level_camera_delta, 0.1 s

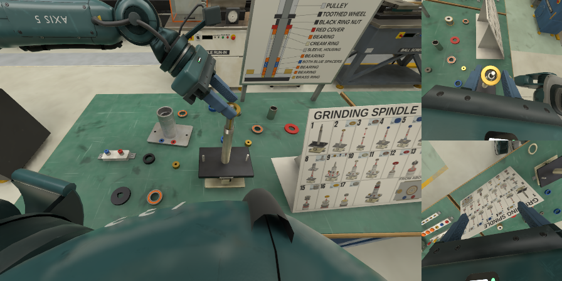R 388 112 188, 0 100 0, -97 0 26, 110. L 42 217 282, 73 67 -12, -15 -1 -99, 44. Base. Head 15 50. Camera 502, 0 77 64, 100 0 0

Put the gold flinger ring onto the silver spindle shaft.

R500500500 L500514499500500500491 B500500500
